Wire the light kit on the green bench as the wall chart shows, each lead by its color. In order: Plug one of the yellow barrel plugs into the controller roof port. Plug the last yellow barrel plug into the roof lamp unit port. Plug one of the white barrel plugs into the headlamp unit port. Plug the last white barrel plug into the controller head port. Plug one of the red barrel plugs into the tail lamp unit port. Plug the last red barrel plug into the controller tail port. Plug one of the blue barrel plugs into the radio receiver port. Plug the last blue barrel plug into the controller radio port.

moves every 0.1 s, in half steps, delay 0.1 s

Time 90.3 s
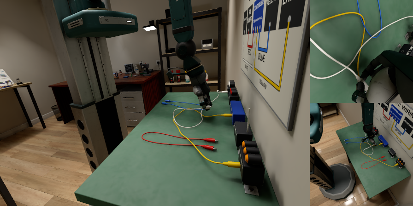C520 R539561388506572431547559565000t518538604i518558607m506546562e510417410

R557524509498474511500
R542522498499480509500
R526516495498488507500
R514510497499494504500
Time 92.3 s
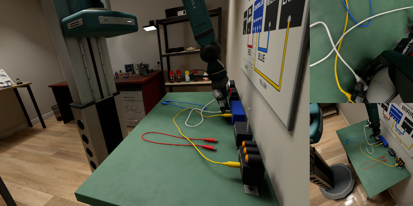C520 R555567387502575434541560569000t519536605i519558606m506546562e514428414

Rt500513494i503488493
Rt500515492i503486491
Rt500516490i503485489
Rt500516490i504484489
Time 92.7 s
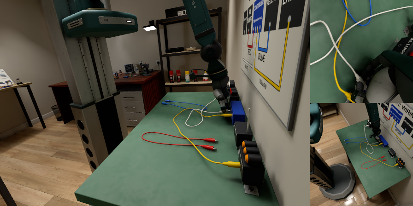C520 R555567387502575434541560569000t520537605i519558606m506546562e514428414

hold
R502498499
R498498501
R491500503
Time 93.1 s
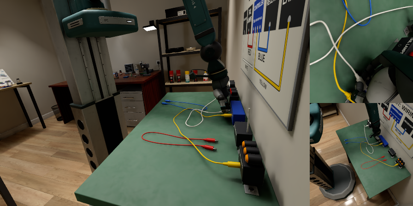C520 R555567387502575434541560569000t520537605i519558606m506546562e514428414

R487500505t499513493i503486492
R487500505t499509495i502490494m500500499
Rt498505498i501493496
R496500499
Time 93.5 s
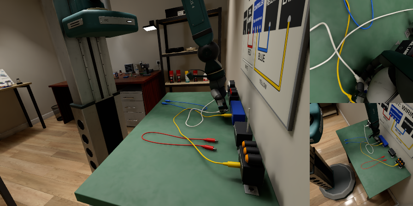C520 R553567388502575434541560569000t518537605i519558607m506546562e514427414

hold
R500500500
hold
hold
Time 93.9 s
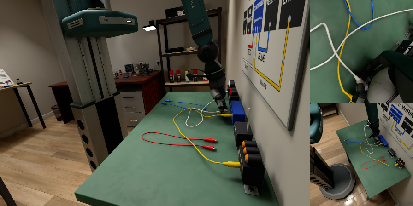C520 R553567388502575434541560569000t517536606i519558607m506546562e514427414

R500500500501500504500
R500500500503498509500
R502502499507494519500
R504502499509492526500t502508497i502492496m500500501
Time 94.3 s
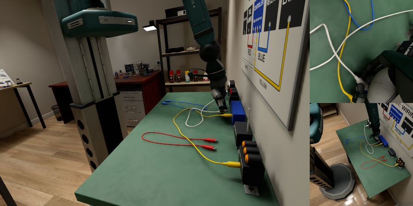C520 R553567388499576435537560570000t517536606i519558607m506546562e514427414

R506502500509494524500
R504502501507494519500
R500500500504496511500i501491495
hold
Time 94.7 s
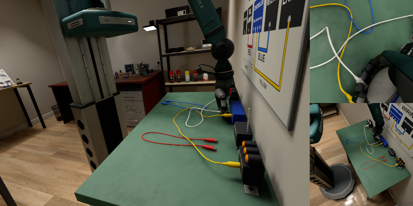C520 R553567388490579439524561576000t517537606i520558607m506546562e514432415

hold
hold
R502498499499502498500
R504498499498504494500
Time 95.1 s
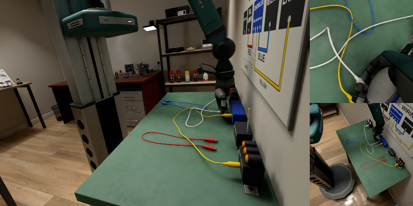C520 R553567388490579440523561576000t517536606i519558607m506546562e514432415

R506498498
R508498497
R509500497
R509500497
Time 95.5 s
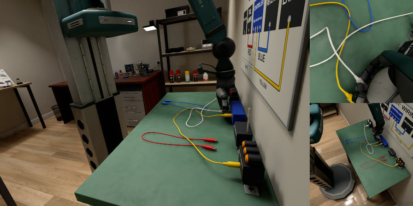C520 R554567388490579439526561575000t518537606i519558607m506546562e514432415

R509498497t501510495i502490493
R509498497t501512494i503488492
Rt501514493i503486491
Rt501515492i503485490
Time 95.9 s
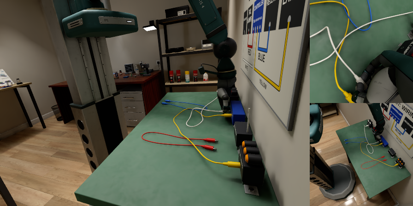C520 R555567388490579439526561575000t518537606i518558607m506546562e514433415

Rt502517490i504483488
Rt502518489i504482487
R507498495
R511496494500498500500
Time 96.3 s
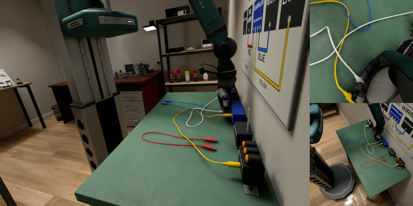C520 R555567387490579439526561575000t519537606i519558607m506546562e514433415

R516496490500496500500
R521494488499494496500
R525494487495492493500
R524494489493490487500i504483489
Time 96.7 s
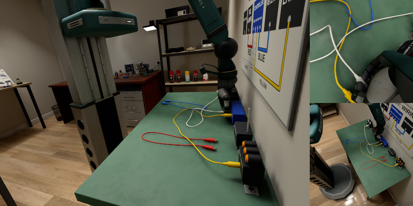C520 R556567387493579439523561576000t519538605i518558607m506546562e514434415

R522494490489486483500
R520494491488484479500
R519494493488486479500
R517492494489486483500
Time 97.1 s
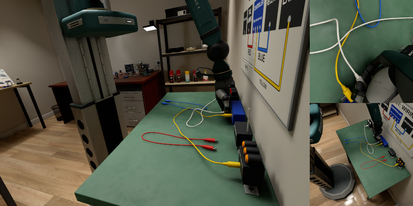C520 R557567386509574433522564574000t520538605i518558607m506545562e514431415

R517492494490488484500
R515492495494492489500
hold
R515492495499500496500
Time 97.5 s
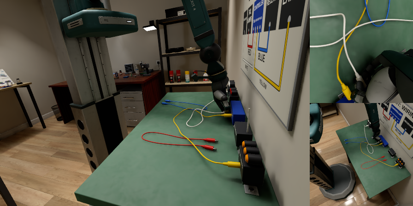C520 R558567386520569431521566572000t521538605i518558607m506546562e514429415

hold
hold
R519492493501502504500
R521490493505502509500
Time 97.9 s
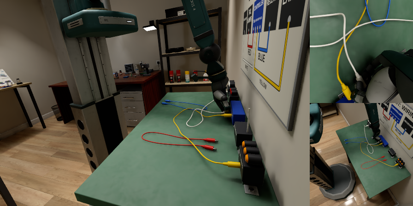C520 R558567386520569431521566572000t521538605i518558607m506546562e514429415

R521488493
R523490492500500500500
R523490492496496495500
R521490493492492490500
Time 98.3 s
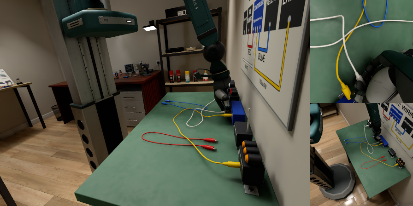C520 R558567386516572432518566573000t521538605i518559608m506546562e514430415

R521490493490488484500
R519490495488486485500
R519490495492490488500
hold
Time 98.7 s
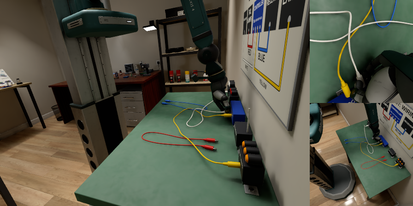C520 R558567386528566430516569571000t522539605i518559608m506546562e514429415

hold
R511496496t498513492i503485491
R504498499t499505498i501495498
R502500499t500499500i500501500
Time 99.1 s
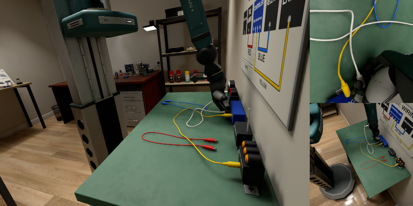C520 R559567386529564429517569570000t522539605i519559608m506546563e514429415

Rt500497501i499503500
Rt500495501i499505500
Rt498493501i499506500m500499505
Rt496492501i499504500m500499504
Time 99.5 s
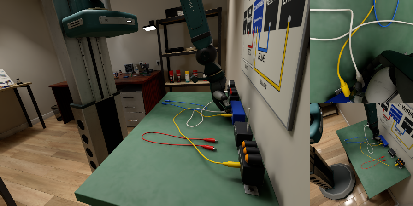C520 R559567386530564429517569570005t522534606i518563608m506546563e514429415

Rt496496500i500501500m500499507
R498498501m500497508
R496494506m500498509
R490484514m500501508
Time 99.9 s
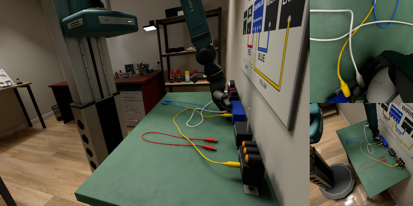C520 R559566386530564429517569570010t518529606i518565608m506542572e514429415

R481474524502502499500m500502502
R467466527505514496500m500501499
R450464520511532490500
R448472504514548486500
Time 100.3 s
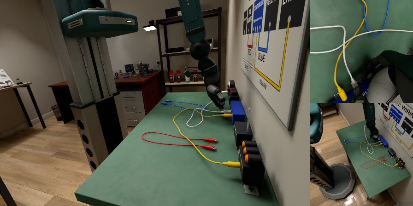C520 R553560391526565429524567570010t518529606i518565608m506544575e514422417

R462486484518558485500
R475496473520562484500
R483500470519562482500
R483502470519562482500
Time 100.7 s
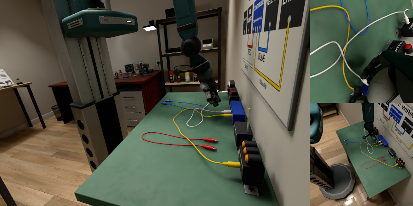C520 R545558388504573432560553560010t518529606i518565608m506543575e512416413

R480502469519562482500
R480500469520560480500
R480500469520560480500
R481498471520560478500
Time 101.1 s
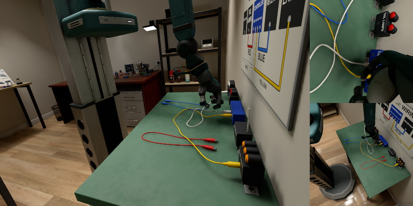C520 R540559382486583446588535532010t518529606i518565608m506543575e509417408

R481498471520560478500
R480500469520560478500
R478500469522560477500
R479500471521558475500
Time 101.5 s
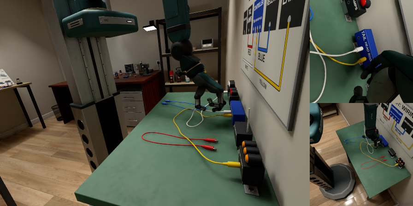C520 R536559377481593468598517493010t518529606i518565608m506543575e505417401

R479500471520558474500
R479502471520558474500
R478504469520556474500
R478508469520556474500
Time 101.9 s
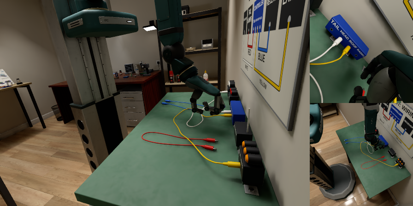C520 R532559372490599490588503452010t518529606i518565608m506543575e501418396

R477510472521558471500
R477514472521556469500
R477518470521556469500
R477522472519552470500
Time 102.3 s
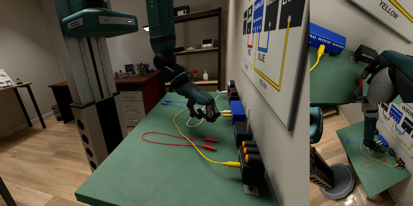C520 R528562367511599505560497420010t518529606i518565608m506543575e497422390

R480520475517548471500
R484516478515540476500
R488512485509526484500
R493508492506514492500
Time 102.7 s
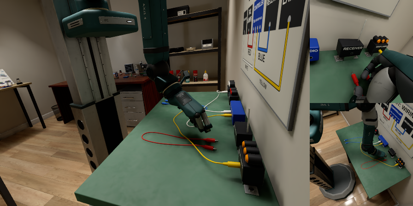C520 R526566362533594510531499405010t518529606i518565608m506543575e494429386

R495504498
hold
hold
hold
R506504494
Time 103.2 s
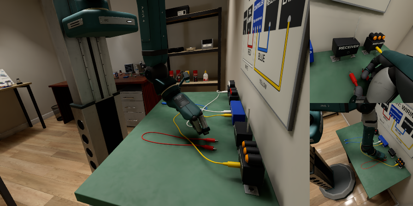C520 R525566361536593511527500404010t518529606i518565608m506543575e493431385

R513510489
R521520482
R526528478
R519530482
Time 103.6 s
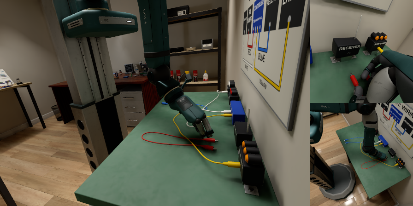C520 R527569359536593511527500404010t518529606i518565608m506543575e493433385

R508530493
R501522497
R500514500497500499500
R499508503499500498500
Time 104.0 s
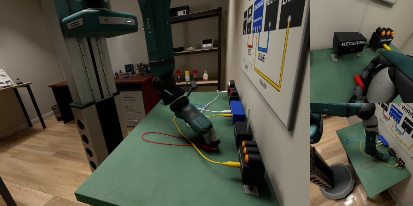C520 R530575357536593511528500404010t518529606i518565608m506543575e493439386

R500508506501502497500
R503508514504506492500
R504508522506510487500m500501500
R502508525507514483500
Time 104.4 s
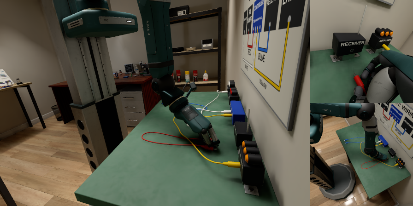C520 R530575357539592509526498403010t518529606i518565608m506543575e493441386

R501508521508514482500
R504508516507512485500m501500499
R502508512505508490500
R503504508
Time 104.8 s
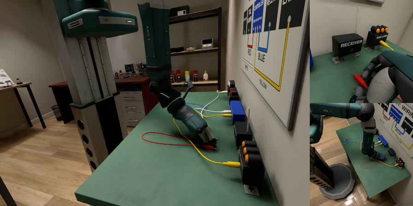C520 R531575360550586508517499402010t518529606i518565608m506544574e494444387

hold
Rt499499501
hold
Rt499498501
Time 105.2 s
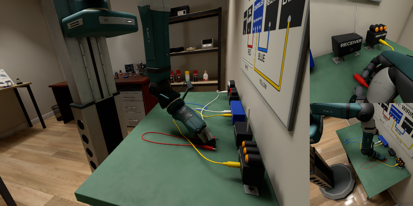C520 R531575361552585508516500401010t518530606i518565608m507544574e494444387

R502504499501502497500
R501506497501504496500
R502508495502506493500t500502500i500497499
R502508493502506493500t501510497i501492496m500500498
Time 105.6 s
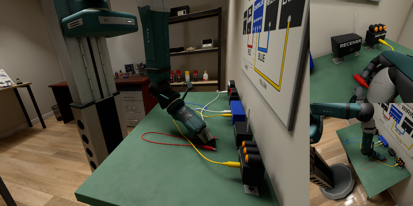C520 R531575361554584507514500401010t517529606i518565608m507544574e494445387

R502508493501504496500t502517493i503486493m500500497
R501506496t501519491i503484491m500500497
Rt501515493i502487493m500500497
Rt501515493i501486493m500500497
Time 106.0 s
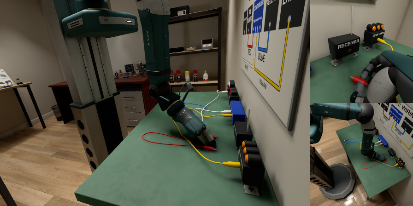C520 R532576360557582506511500401000t519536603i520559605m507544571e493446387

Rt501516492i500485492m500500497
Rt501516491i499483491m500500497
Rt501517490i500483489m500500497
R500502500
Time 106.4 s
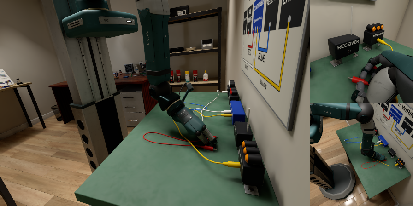C520 R532575359557582506511500401000t519538605i520559607m507544567e493446387

R500496500i502482489m500500497
R499486503
R500466511502500499500t503515490i502484490m500501498
R499452526506500498500t502511493i502488493m500501498
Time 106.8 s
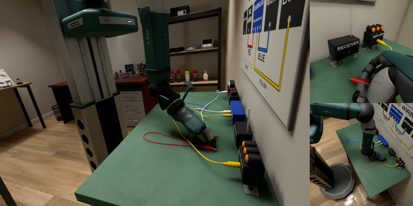C520 R532574359557582506511500401000t517538605i519559607m507544564e494445387

R498458558509500497500t502507496i502492496m500501498
R496468589516498496500t502508495i502491495
R496474601518498498500t502511493i503489493
R499474604518496498500t501513492i502487492m500500501
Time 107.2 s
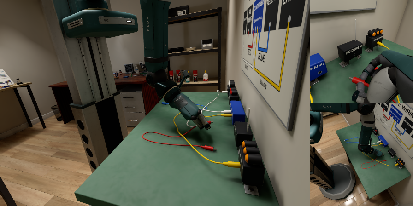C520 R531565371558581512512507401000t518537605i519559608m507545562e498435390

R502478606519494500500t502514491i502485490
R504484607519492500500t502517489i499484489
R509488609517490500500i499483488
R512492610518488502500t503519488i503482488
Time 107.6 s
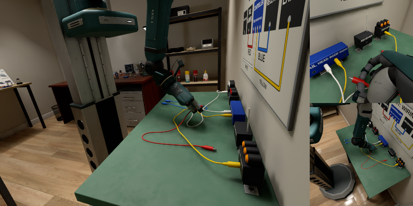C520 R531560393558578525515520403000t517538605i519559607m507545563e505429400

R516494609518488502500
R518498608517488505500
R518500608517486505500t503516490i503483489
R518500608515486505500t504518489i504481488
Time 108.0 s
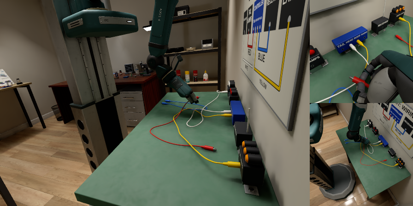C520 R533559417554575539523532408000t517538605i518559608m507545563e514427415

R518500610515486507500
R518500610513486508500
R518498610513486508500t504518488
R520500608512488510500
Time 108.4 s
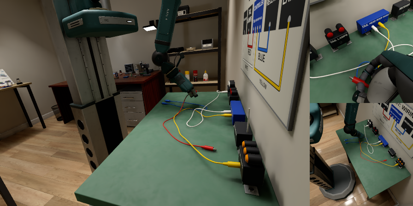C520 R536559440545572552530543415000t517538606i518558608m507545563e519424434

R524500602515494512500
R529502581516504515500
R534504518514522516500
R537504455512536515500
